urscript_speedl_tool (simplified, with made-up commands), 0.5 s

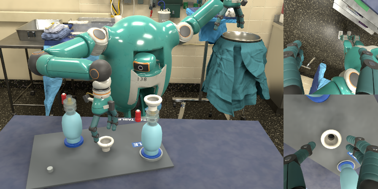R -127 563 846, 0 100 0, 49 0 87, 71, tips 0 -44 146, 12 44 147, -12 44 147. L 418 286 1346, 0 100 0, -90 0 -43, 126, tips 0 75 145, 12 -74 147, -12 -74 147. Base. Camera 647, 1 44 90, 100 -1 0

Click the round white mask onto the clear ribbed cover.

right: speedl(in_tool([-0.009, 0.001, 0.036, 0.00, 0.00, 0.00]), a=5)
right: rq_move(111)
right: set_thumb([0.000, 0.000, 0.000])
right: set_index([0.000, 0.000, 0.000])
right: set_middle([0.000, 0.000, 0.000])
left: speedl(in_tool([0.000, 0.000, 0.000, 0.00, 0.00, 0.00]), a=5)
left: rq_move(0)
left: set_thumb([0.000, 0.000, 0.000])
left: set_index([0.000, 0.000, 0.000])
left: set_middle([0.000, 0.000, 0.000])
set_base([0.000, 0.000, 0.000])
